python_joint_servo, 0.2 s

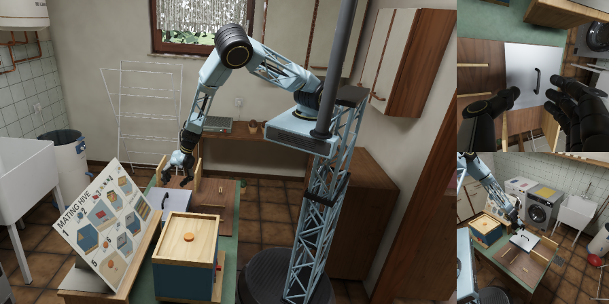R joints -70 61 -32 116 -62 -23 89, 538 413 234, 26 16 -95, 82 49 31, 49, tips 0 -37 176, 30 41 178, 0 36 178, -30 35 178. Torso joints 830. Camera -323 1296 1012, 48 -76 -45, -83 -56 6
arm.servo_j([-1.216, 1.067, -0.558, 2.031, -1.081, -0.393, 1.560])
arm.gripper.move(0.049)
arm.move_thumb(0.000, -0.037, 0.176)
arm.move_index(0.030, 0.041, 0.178)
arm.move_middle(0.000, 0.036, 0.178)
arm.move_ring(-0.030, 0.035, 0.178)
torso.move(0.830)

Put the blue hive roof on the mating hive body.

arm.servo_j([-1.154, 1.157, -0.565, 1.929, -1.081, -0.428, 1.553])
arm.move_thumb(0.000, -0.038, 0.176)
arm.move_index(0.030, 0.036, 0.178)
arm.move_middle(0.000, 0.037, 0.178)
arm.move_ring(-0.030, 0.036, 0.178)
